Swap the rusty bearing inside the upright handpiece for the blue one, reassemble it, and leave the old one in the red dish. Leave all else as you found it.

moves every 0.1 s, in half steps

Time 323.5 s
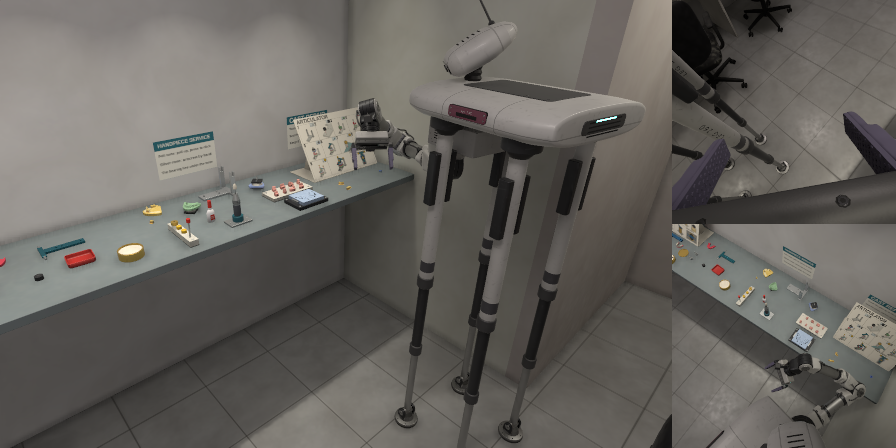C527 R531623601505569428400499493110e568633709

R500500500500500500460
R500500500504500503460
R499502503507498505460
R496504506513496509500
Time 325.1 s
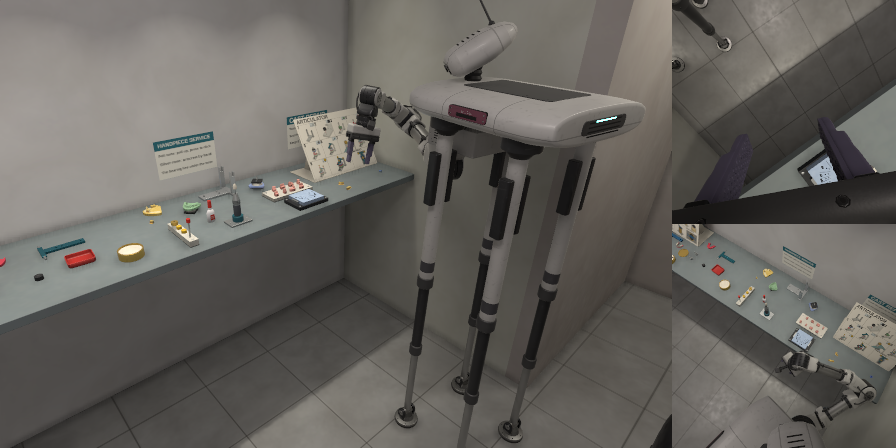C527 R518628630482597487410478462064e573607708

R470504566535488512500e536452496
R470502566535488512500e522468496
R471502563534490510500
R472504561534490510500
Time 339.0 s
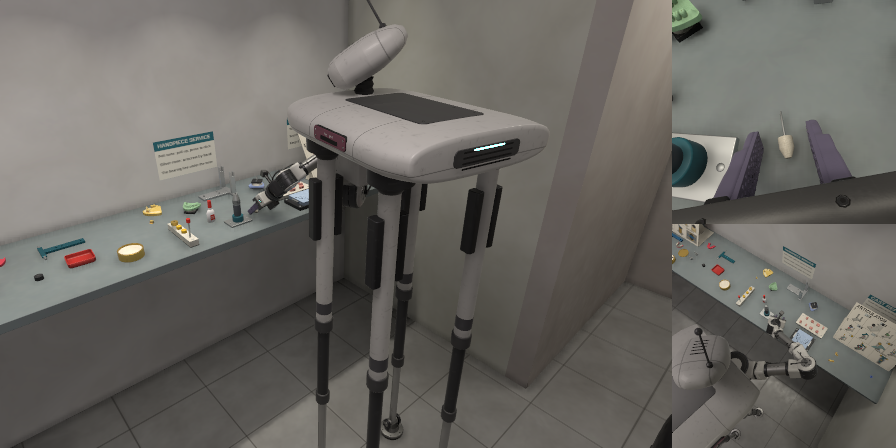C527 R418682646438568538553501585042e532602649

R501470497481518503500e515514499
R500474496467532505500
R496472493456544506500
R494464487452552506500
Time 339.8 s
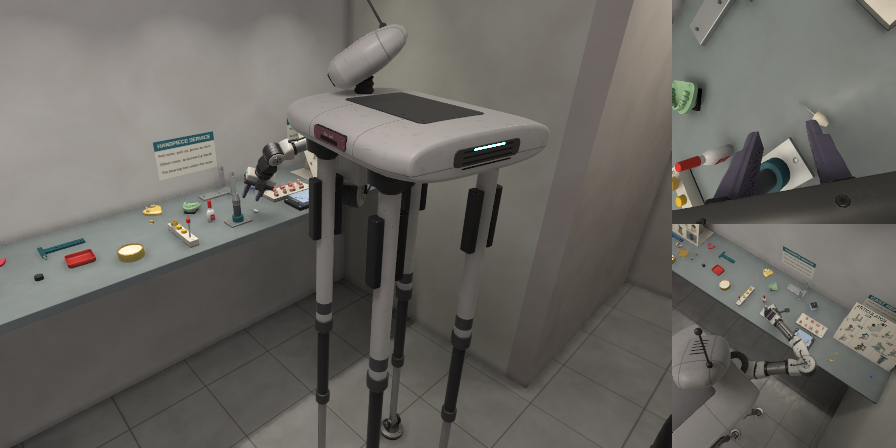C527 R416666641454584528589540524042e529602650

R482452473457566499500e450476502
R481452471460568500500e448496508
R481454471462568496500e443508510
R481460471464568495500
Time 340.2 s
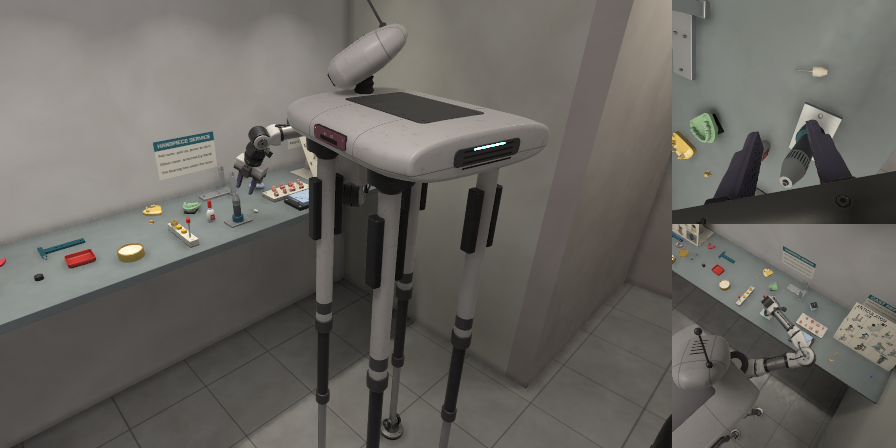C527 R412656634467592520587538467042e518600651

R481466471468570494500
R482470473470572493500e442492500
R483476475471574492500e441508502
R486486476474574488500e445500498
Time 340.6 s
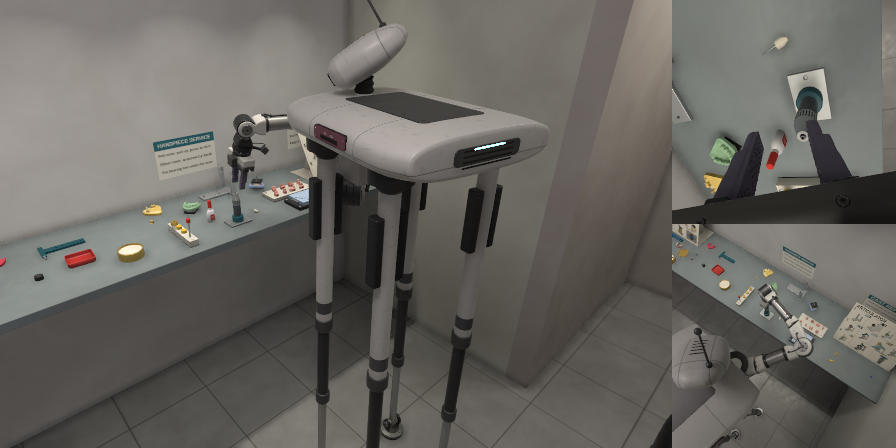C527 R408649628480597512558521421042e506599651

R489496478478574486500e452488493
R491504482480572487500e460484491
R496514487485566487500
R498520492488558488500
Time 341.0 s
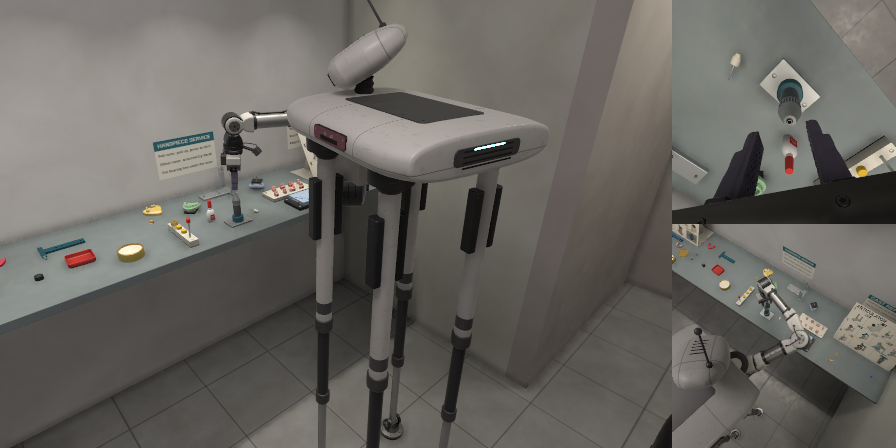C527 R407650624494600504512505401042e497596649

R500520496490544489500
R501516497494528492500
R502508499498514496500
hold
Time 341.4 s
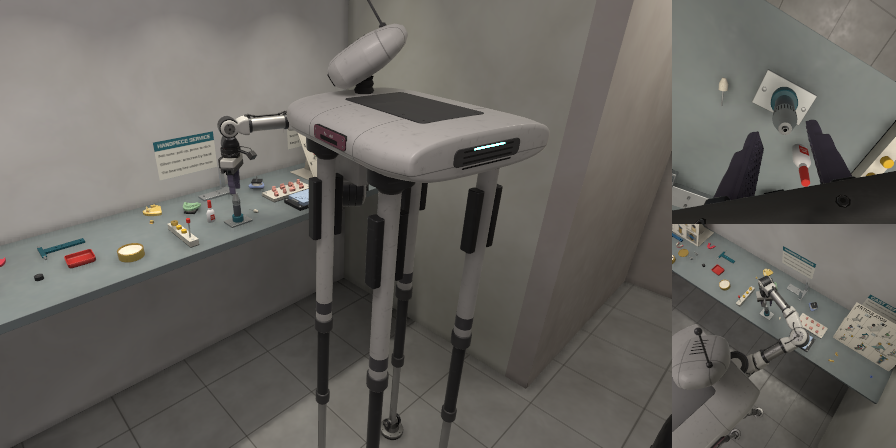C527 R407653624500600500489500401042e494597649

R500500500
hold
R500502500
R499514498
R499528498e498506501
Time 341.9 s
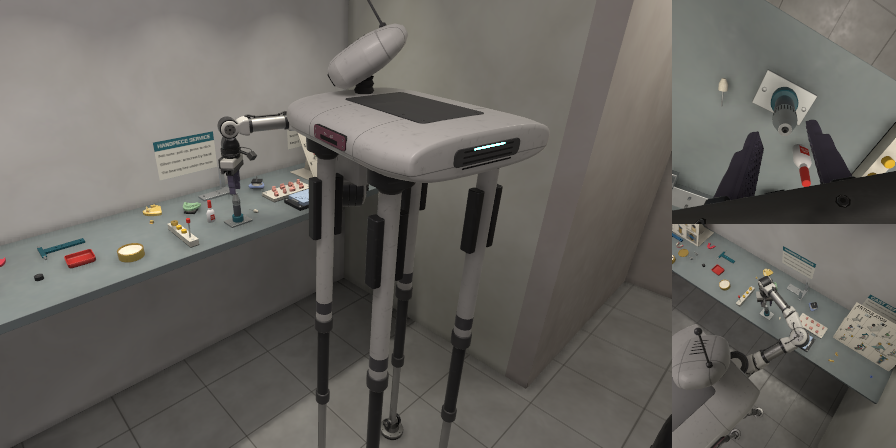C527 R407654623500600500489500401042e494598649

R499542498e497512504
R500546500e498518505
R502540499e498518505
R501530497e497514504
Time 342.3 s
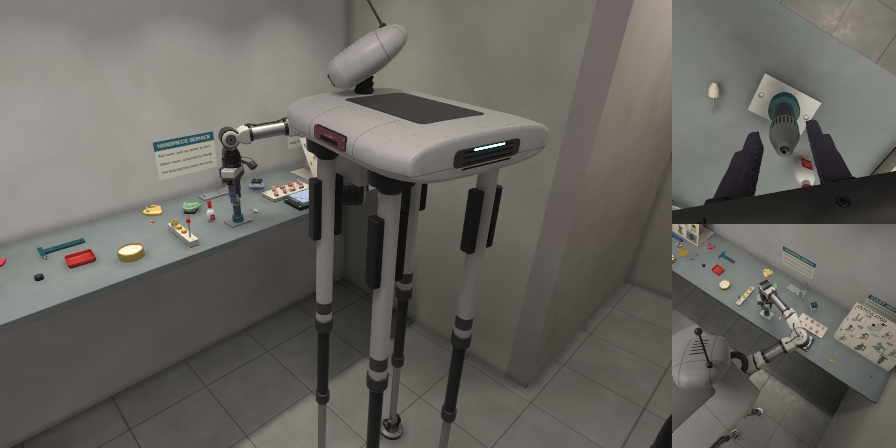C527 R407663623500600500489500401042e494601650

R500516500
hold
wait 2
R500498500500500500460
R500500500500500500460
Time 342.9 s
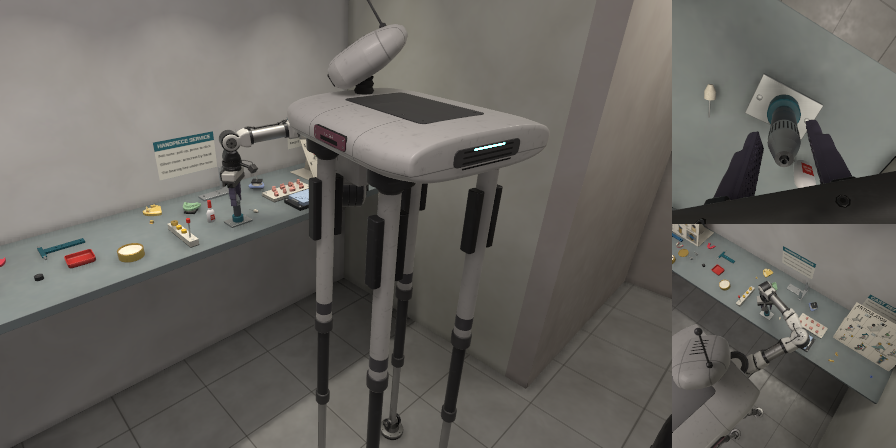C527 R407665623500600500489500401042e494602651

R500500500500500500460
hold
R500500500500500500472
hold
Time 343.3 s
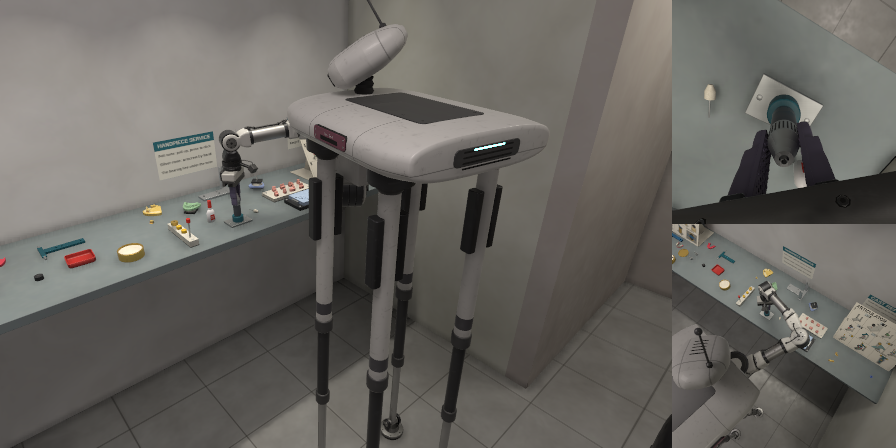C527 R407665623500600500489500401027e494602651

R500500500500476500500
R498500501500434500500e498518505
R498500501498400501500e501520506
R498500501498390501500
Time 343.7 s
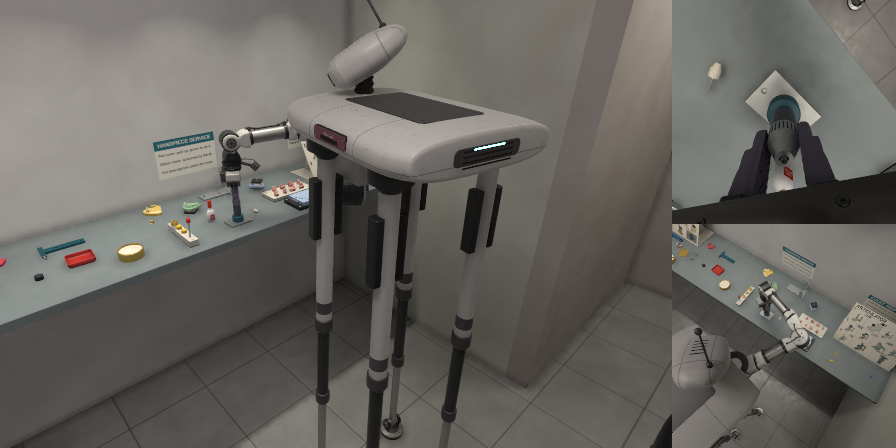C527 R407665623500600500519500402027e493604651

R498500501498388501500e499528507
R498500501498388501500
R498500501498388501500e498526505
R498498501498390501500
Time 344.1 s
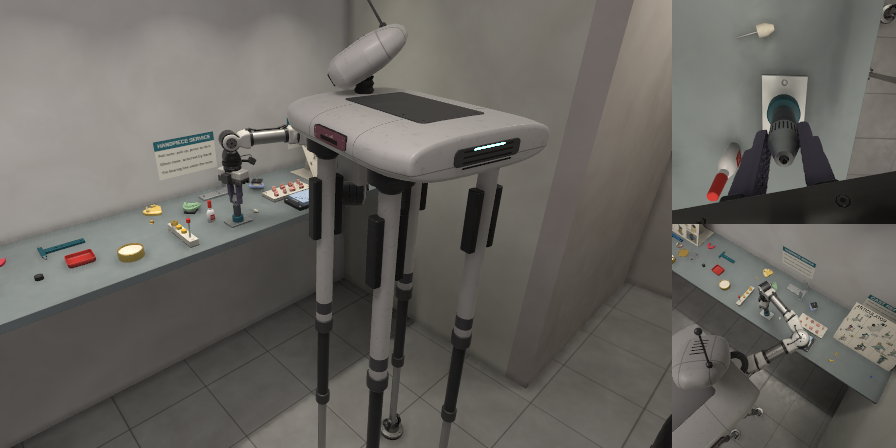C527 R407665623500600500589500455027e493610653

R498498501498390501500e499516503
R498498501498388501500
R498498501498388501500e499516503
R498498501498390501500
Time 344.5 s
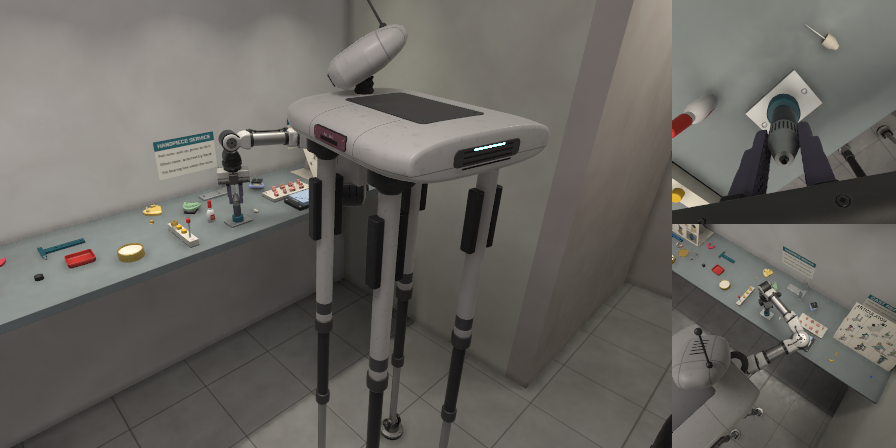C527 R407665623500600500594500533027e492614653

R498498501498390501500e496518502
R498498501499388503500
R498498501499388503500e501514502
R498498501499390503500
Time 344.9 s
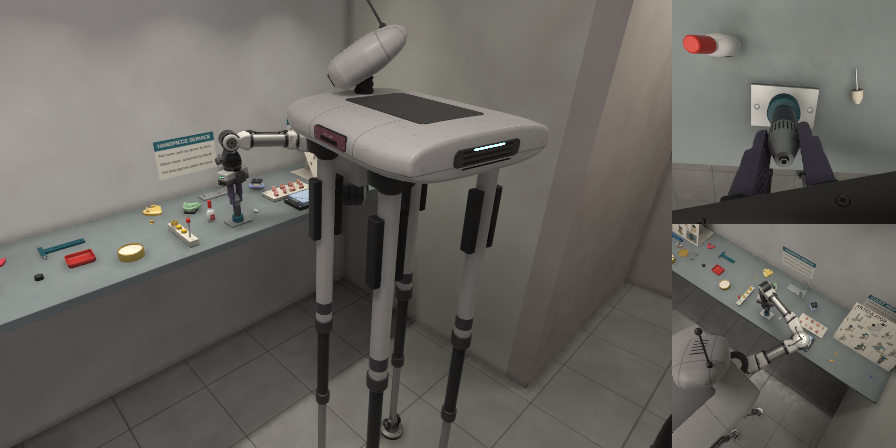C527 R407665623501600500541500591027e492618654

R498498501498414501500
R498498501498456501500
hold
hold
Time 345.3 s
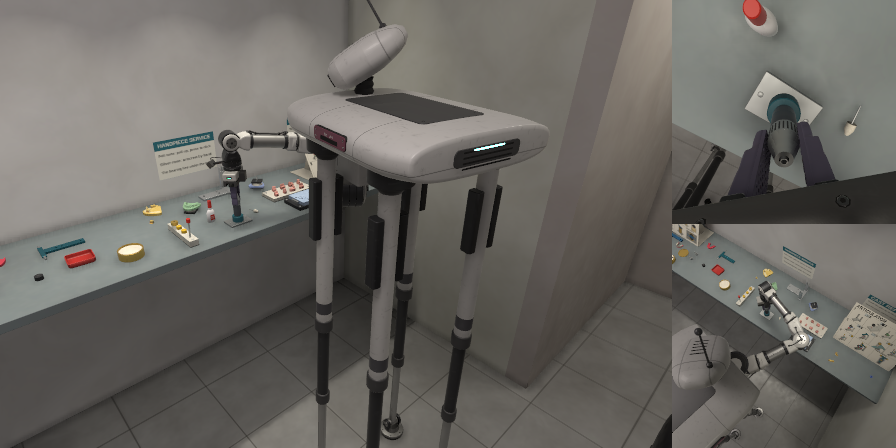C527 R407665623501600500503500600027e491620654

R498498501498500501510
hold
hold
hold
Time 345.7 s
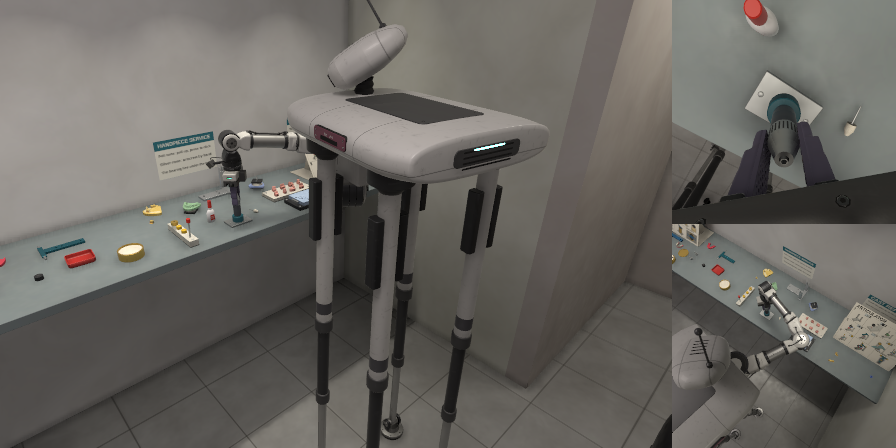C527 R407665623501600500502500600027e491620654

hold
hold
R500500500500508500500
R500500500500546500500e504488500
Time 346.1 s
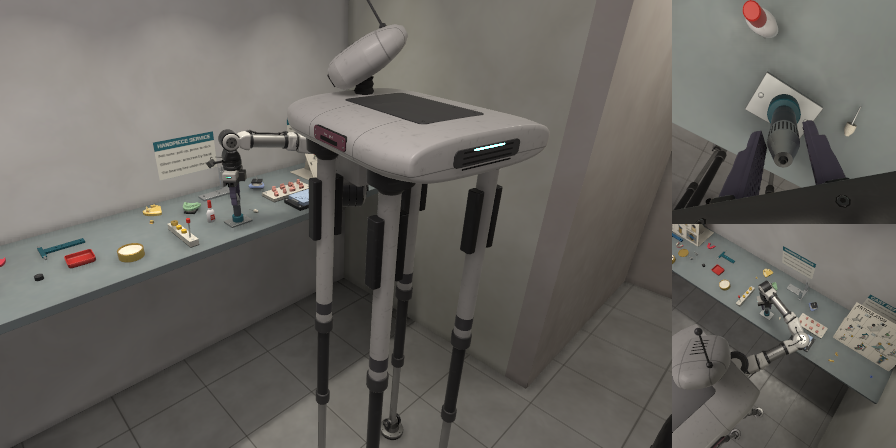C527 R407665623500600500505500600037e491620654

R500502500500588500500
R500500500502610499500e502484499
R500502500502614499500e504480498
R500500500500614500500
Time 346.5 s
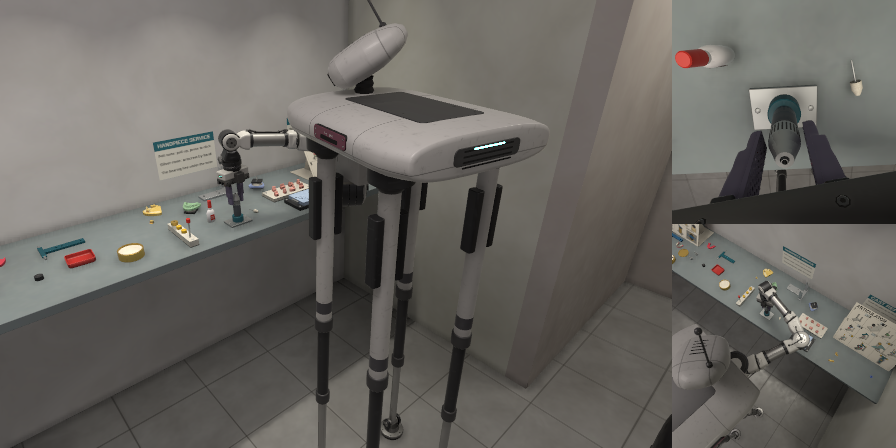C527 R407665623500600500569500572037e492616653

R500500500500614500500e504482498
R500498500500614500500
R500500500502614499500e503476496
R500502500499614498500
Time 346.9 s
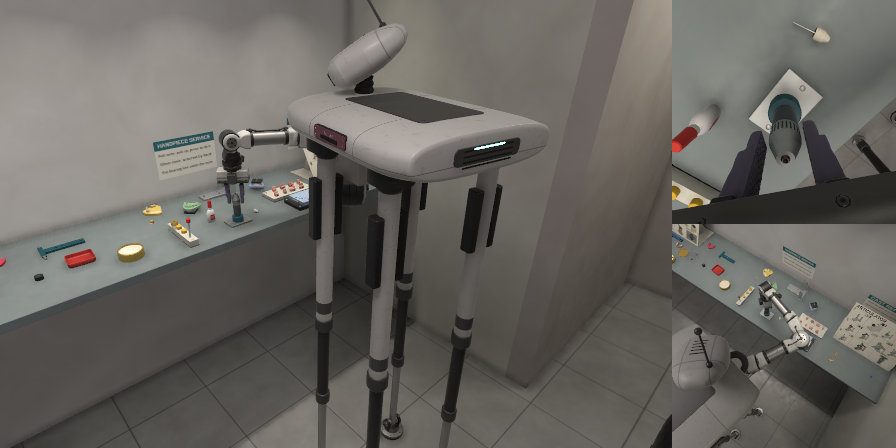C527 R407665623500600500600500498037e493613653

R500500500499614498500e503478496
R500500500500614500500
R502500499502614499500e504474496
R502500499500614500500e504472494
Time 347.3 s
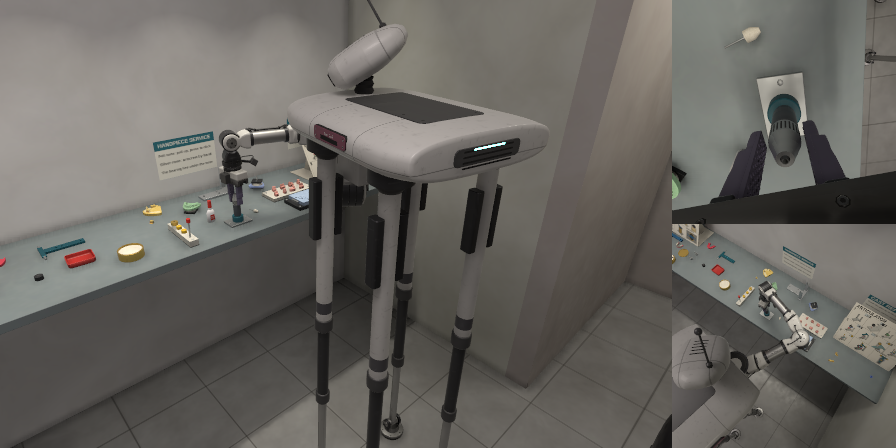C527 R407665623500600500574500433037e493608652

R500498500499614498500
R500500500499614498500e501472493
R500500500502614499500
R500500500502614499500e499466489
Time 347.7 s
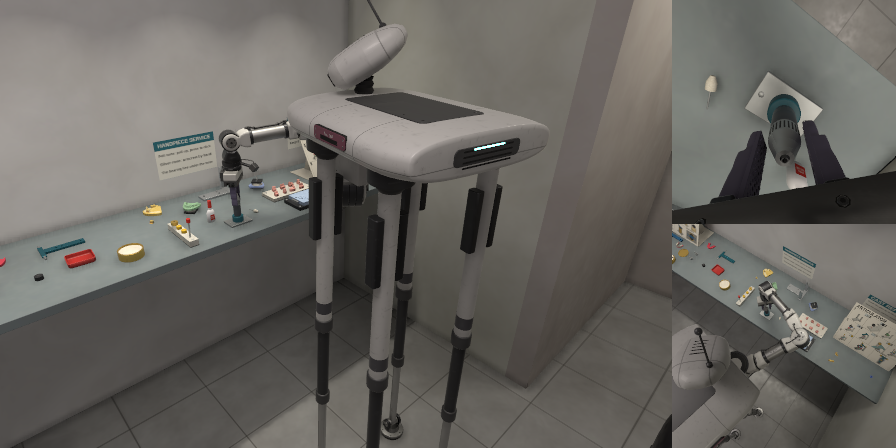C527 R407665623500600500490500401037e494602651

R500500500500614500500
R498500501500614500500e500502500
R500500500500614500500
R500500500500614500500e499508503
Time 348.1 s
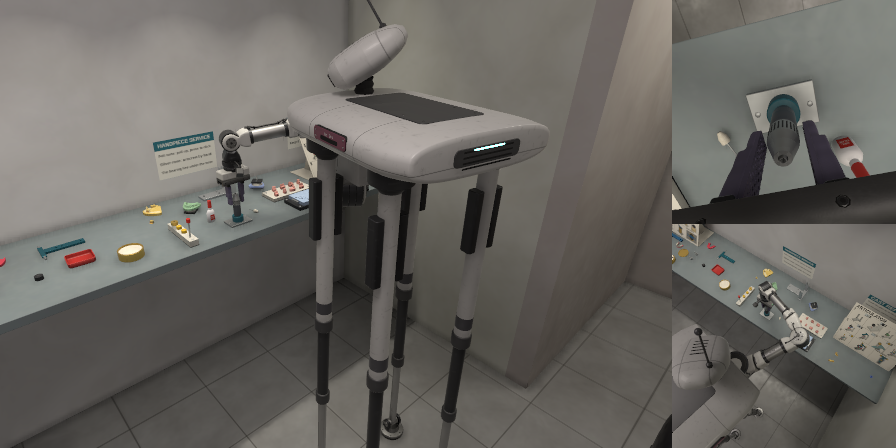C527 R407665623500600500420500440037e494600650

R502500499501614497500e499506503
R500500500499614498500
R498500501500614500500e499496498
R500500500502614499500e500500500
